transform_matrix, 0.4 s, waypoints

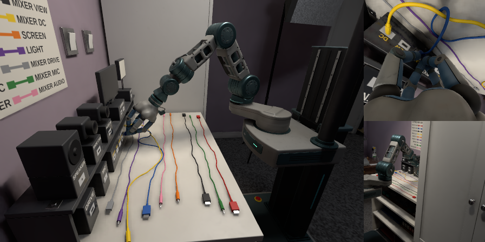R 697 -19 68, 66 4 -75, 0 100 6, 17, tips 0 -25 157, 7 0 157, 0 11 160, -5 0 157. Base. Camera 553 721 430, -10 -91 -40, -99 10 1
matrix: -0.752 0.001 0.659 0.697 0.041 0.998 0.044 -0.019 -0.658 0.060 -0.751 0.068; gripper: 0.017; thumb: 0.000 -0.025 0.157; index: 0.007 0.000 0.157; middle: 0.000 0.011 0.160; ring: -0.005 0.000 0.157
base: 0.000 0.000 0.000

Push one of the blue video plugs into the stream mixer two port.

matrix: -0.751 0.000 0.661 0.698 0.040 0.998 0.045 -0.019 -0.659 0.060 -0.749 0.067; gripper: 0.035; thumb: 0.000 -0.045 0.155; index: 0.006 0.000 0.154; middle: 0.000 0.010 0.158; ring: -0.005 0.000 0.154
base: 0.000 0.000 -0.001
